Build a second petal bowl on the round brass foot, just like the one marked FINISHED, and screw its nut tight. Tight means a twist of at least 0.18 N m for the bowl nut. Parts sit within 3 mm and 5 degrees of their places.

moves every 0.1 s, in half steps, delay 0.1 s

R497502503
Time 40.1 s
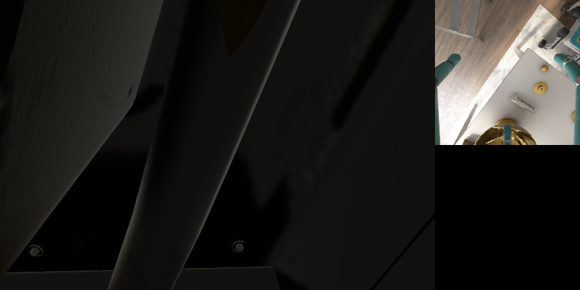C525 R612540380500600500400500496175t500404700i583548700m417548700e634473298

B501503500
B504511500
B508521500
B513532499
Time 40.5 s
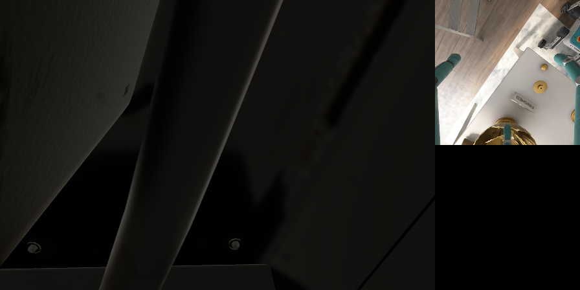C525 R609540381499600500400499496175t500404700i583548700m417548700e630473299

B516542499
B519550499
B522556499
B524560499
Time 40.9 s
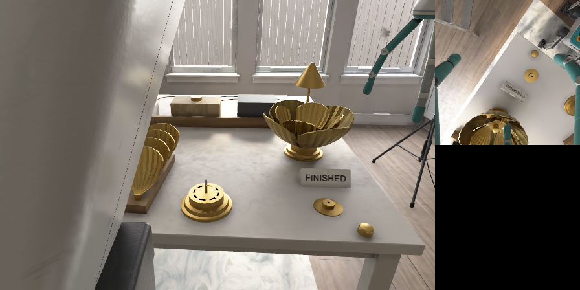C525 R587540388500600500400500496175t500404700i583548700m417548700e609473306

B525562499
B525562499
B524561499
B522559500
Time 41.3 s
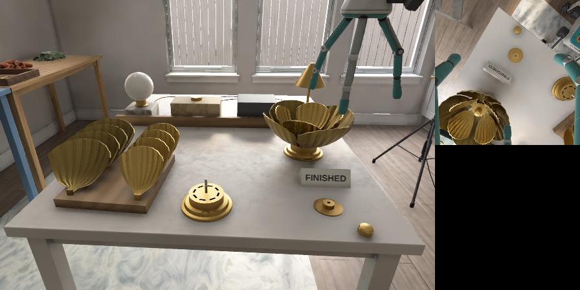C525 R560540397500600500400500496175t500404700i583548700m417548700e583473315

B521554500
B519547499
R503504503 B515538499
B511528500
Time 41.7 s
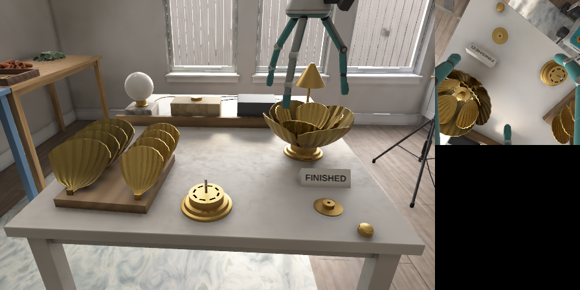C525 R539540404500600500400500497175t500404700i583548700m417548700e562473321

B508518500
hold
hold
hold
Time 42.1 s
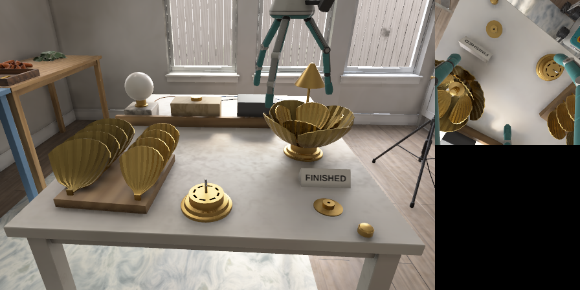C525 R536540405500600500400500497175t500404700i583548700m417548700e558473322

hold
hold
hold
hold
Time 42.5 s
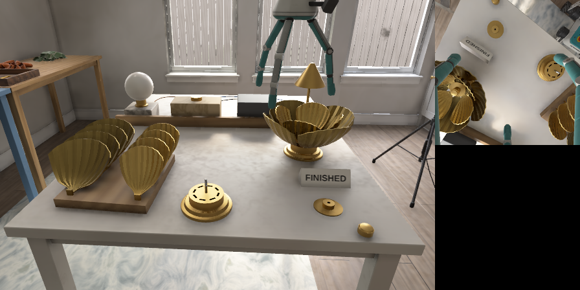C525 R536540405500600500400500497175t500404700i583548700m417548700e558473323

hold
hold
hold
R481504504500482500500t500503500i498499500m502499500
R460508506500460500500t500508500i493496500m507496500
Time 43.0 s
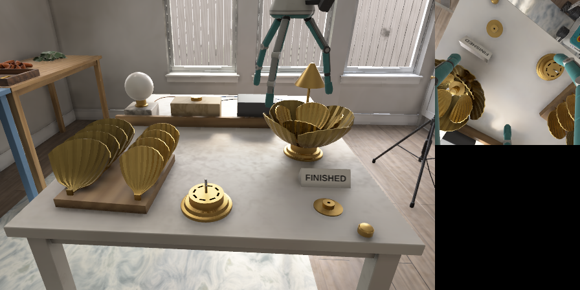C525 R536540405500600500400500496175t500404700i583548700m417548700e558473323

R428514509498428500500t500512500i490494500m510494500
R405518512498404500500t500511500i490495500m510495500
R389522513498386500500t500511500i491495500m509495500
R385524512498378500500t500511500i491495500m509495500
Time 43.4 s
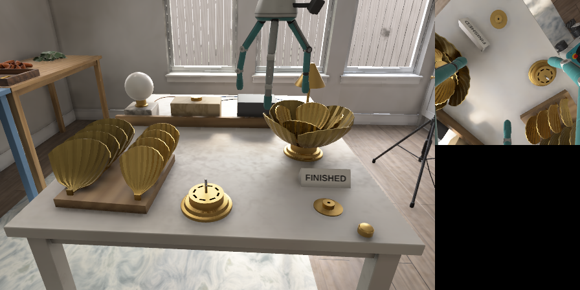C525 R524542406500600500411500455151t500418700i571541700m429541700e555476329

R383524512498374502500t500511500i491494500m509494500
R381524513498374502500t500511500i491494500m509494500
R381524513500374502500t500511500i490494500m510494500
R381524513500374502500t500511500i490495500m510495500e478512538
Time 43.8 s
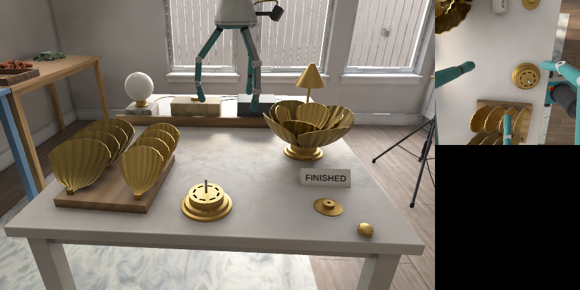C525 R504545408500600499466499406122t500434700i559534700m441534700e550481340

R383524514499376504500t500511500i490495500m510495500e475508540
R381524513499376504500t500511500i490494500m510494500e470510543
R381526513499374504500t500512500i490494500m510494500
R381526513500374502500t500512500i490494500m510494500
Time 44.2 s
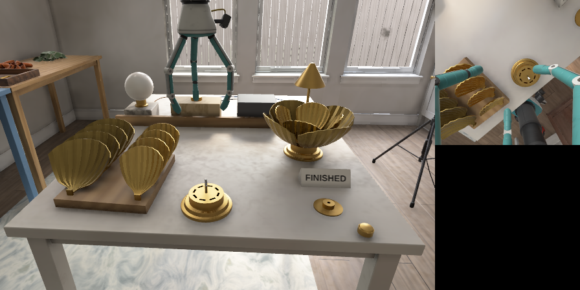C525 R484549410500600498538498408092t500449700i546526700m454526700e541484352

R383526514500374502500t500501500i499499500m501499500
R383526514499374504500t500509498i488493498m512493498
R383526512499374504500t500503500i498499500m502499500
R383528512499376504500t500504500i496498500m504498500
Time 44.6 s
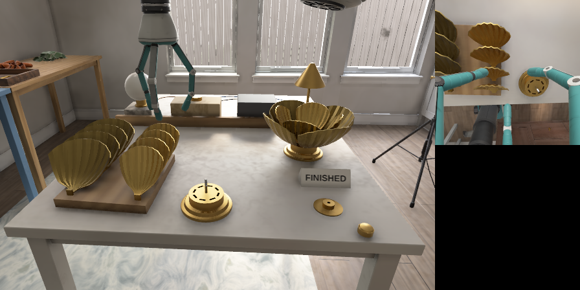C525 R464553412500600497591499459068t500459699i535520699m465520699e530487363

R381528513499376504500t500499501
R381530513499374504500
R381530513499374506500
R383530512499374506500
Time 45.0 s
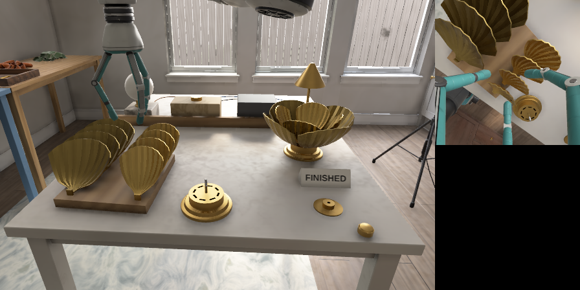C525 R443558413500600497595501532068t500460700i535520699m465520699e515490374

R385532512499376506500
R387534513501380506500
R399536511501394504500
R414534510501410504500
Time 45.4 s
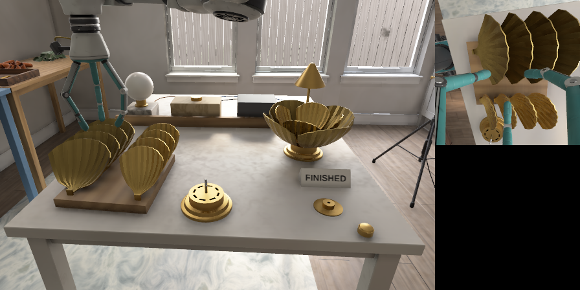C525 R424563415500600496549504587068t500460700i535520699m465520699e499491381

R439530507501436504500
R460526506500458502500
R481518504500478502500
hold
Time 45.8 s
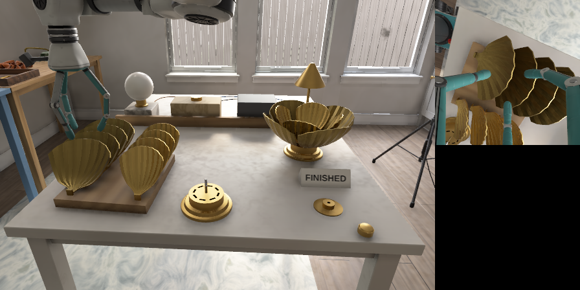C525 R414567416500600496514504599068t500460700i535520699m465520699e492493383

hold
hold
hold
hold
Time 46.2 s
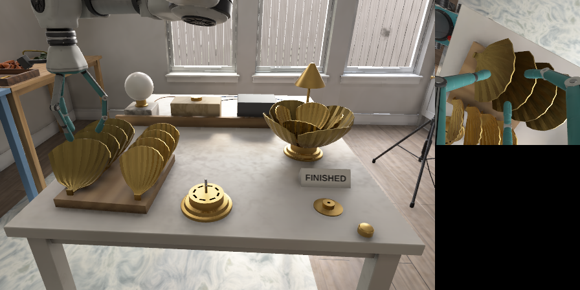C525 R413568416499600496511504599068t500460700i535520699m465520699e492493383

R495504505
R494506507
hold
hold
hold
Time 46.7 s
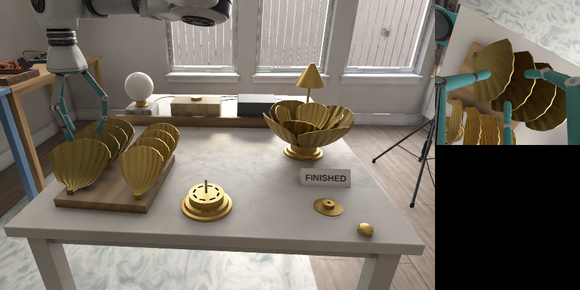C525 R413568416499600496512504599068t500460700i535520699m465520699e492493383

R498506500
R504518489
R513532478
R514544474
R507548479
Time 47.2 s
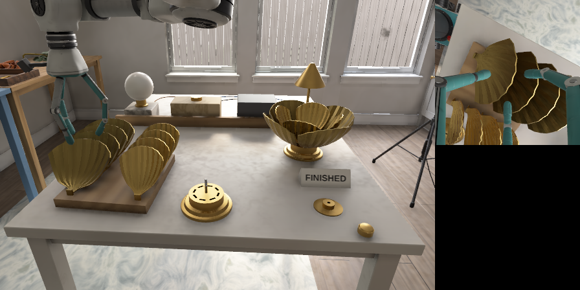C525 R415571414500600496511504599068t500460700i535520699m465520699e494495382

R499542485
R498534491
hold
hold
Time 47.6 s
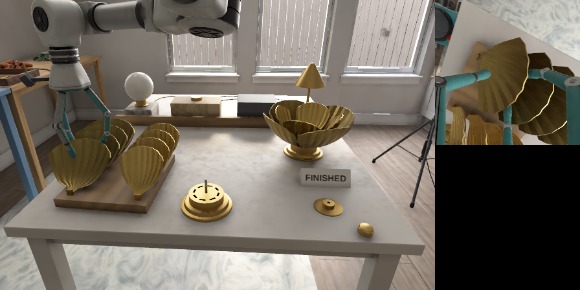C525 R415577411499600496512504599068t500460700i535520699m465520699e495498381

hold
hold
Rt500511501i488493500m512493500
R498504502t500518497
Rt500520496
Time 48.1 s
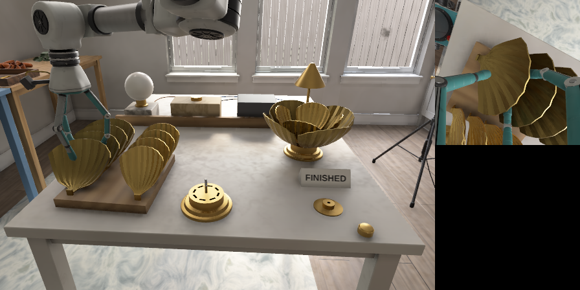C525 R415578411499600496512504599054t500467700i529516700m471517700e495498381

Rt500520495
Rt500517496
Rt500515496m501499500
Rt500514496
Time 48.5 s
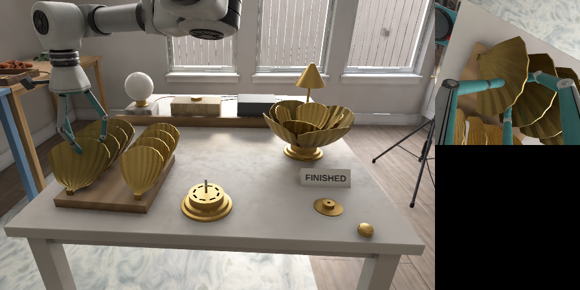C525 R415578410499600496512504599028t500493694i523514700m476514700e495498381

Rt500513496m502498500
Rt500512497
Rt500512496
Rt500513496i499498500
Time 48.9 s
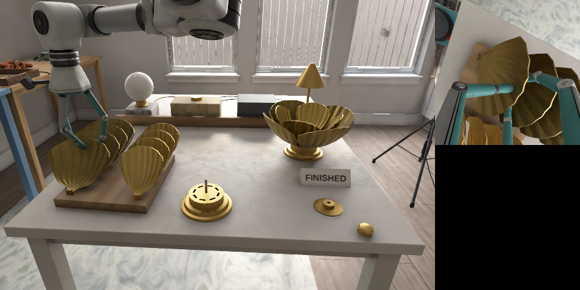C525 R415578410499600496511504599028t500506691i524515700m477514700e495498381

Rt500514493i499495499m502495498
Rt500515492i498492499m502492498
R497498503t500517490i497488498m502489497
R497480503t500517489i496484497m503485496
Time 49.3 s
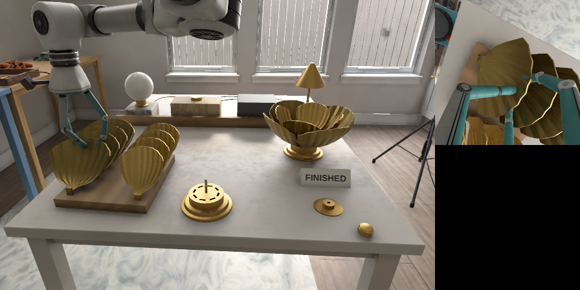C525 R415578410499600496511504599034t500511690i524517700m476517700e495498381

R499456506
R515422507
R535398508t500512495i499495499m501495500
R570388509500502500500i498492499m502492501
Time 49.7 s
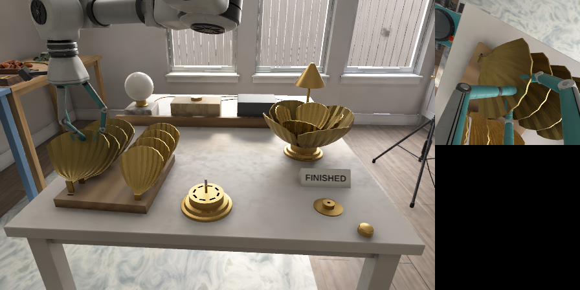C525 R417569411499600496512504599034t500511689i524517700m476517699e498492381

R600394509500504498500t500513495i497489498m503488501
R629410509500506498500t500514492i495484497m504482500
R643428508500506498500t500516490i494480496m506480498
R652448508500506498500t500517489i491479495m507480495
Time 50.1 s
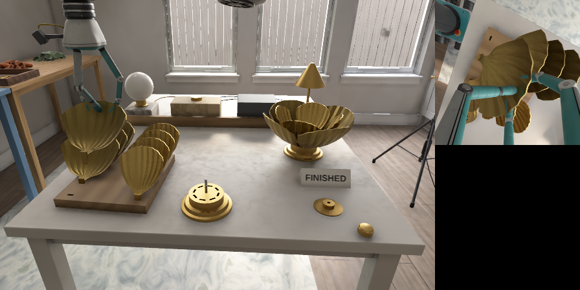C525 R434551412499600497514503599034t500511690i524517700m476516702e515483376

R656462507500506498500
R658478507502508498500
R660492506
R658512505502506498500
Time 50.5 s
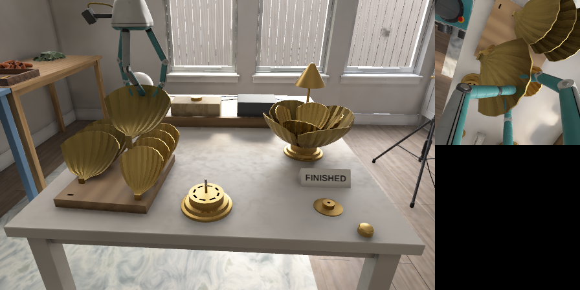C525 R462544413499600499518501598033t500510690i524516700m476515701e533479362

R656530507500506498500
R644558506500508498500
R625578506500506498500
R593592506500504498500
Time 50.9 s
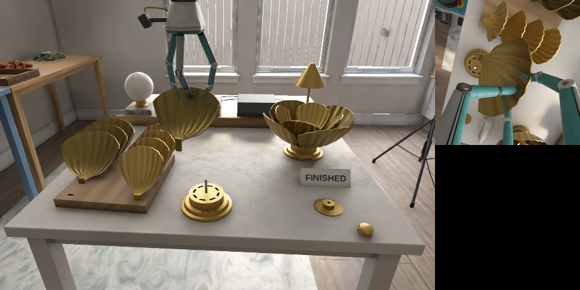C525 R488550413500600499522501598033t500510690i524516700m476515701e545479348

R560590505
R530576504
R512554503
R502532502
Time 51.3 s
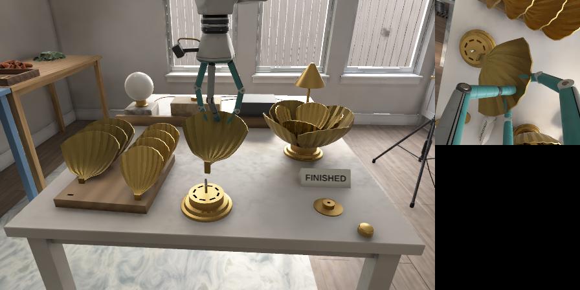C525 R499564414500600499523501597033t500510690i524516700m476515701e547482344

hold
hold
hold
hold
